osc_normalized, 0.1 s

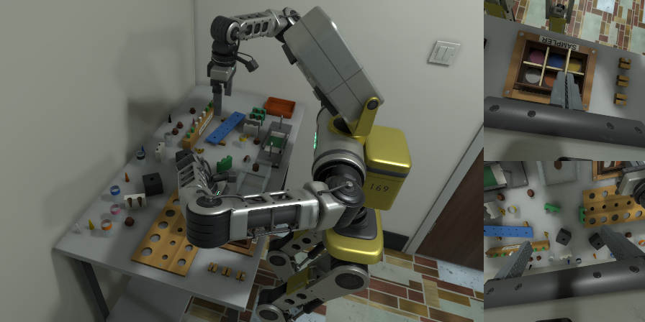R 395 -79 313, 0 0 -100, 0 100 0, 110. L 303 146 55, -59 4 -81, 7 100 0, 2. Base. Camera 179 792 833, 13 -76 -64, -97 -22 6

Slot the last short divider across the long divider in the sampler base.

[0.000, 0.000, 0.000, 0.000, 0.000, 0.000, -1.00, -0.001, 0.005, -0.029, 0.000, 0.000, 0.000, 1.00, 0.000, 0.000, 0.000]
